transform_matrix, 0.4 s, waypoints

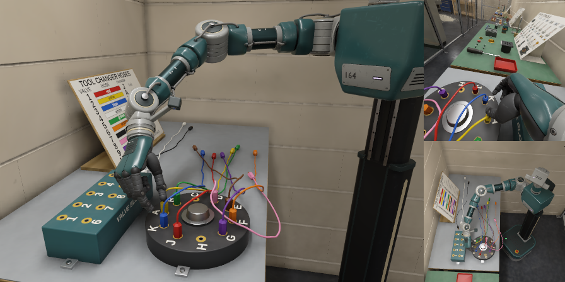R 653 -26 91, -27 35 -90, 78 62 1, 19, tips 15 24 124, 15 72 126, 6 44 70, -10 41 65, -22 40 58. Base. Camera 808 504 404, -45 -83 -32, -88 47 1
matrix: -0.561 0.782 -0.269 0.653 0.700 0.623 0.350 -0.026 0.441 0.008 -0.897 0.091; gripper: 0.019; thumb: 0.015 0.024 0.124; index: 0.015 0.072 0.126; middle: 0.006 0.044 0.070; ring: -0.010 0.041 0.065; little: -0.022 0.040 0.058
base: 0.000 0.000 0.000

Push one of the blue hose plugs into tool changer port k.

matrix: -0.736 0.643 -0.213 0.654 0.618 0.766 0.178 -0.072 0.278 -0.001 -0.961 0.123; gripper: 0.018; index: 0.015 0.070 0.125; middle: 0.006 0.044 0.073; ring: -0.010 0.040 0.066; little: -0.021 0.039 0.060
